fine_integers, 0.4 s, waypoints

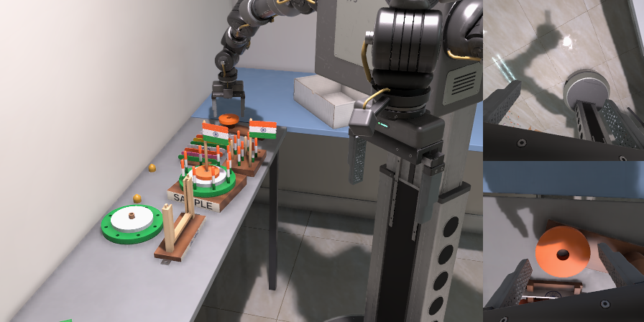R -25 -815 64, 0 0 -100, -82 57 0, 90. L 495 394 506, 0 0 -100, 0 -100 0, 110. Base. Camera 1019 827 908, -49 -73 -47, -83 56 -2
-2534,-81497,6367,-14517,27795,31,8995,49534,39415,50592,-31414,-3,8,11000,0,0,0

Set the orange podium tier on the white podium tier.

-2646,-81662,4767,-14532,27820,95,8994,49467,39404,50635,-31413,-3,0,11000,-21,0,0
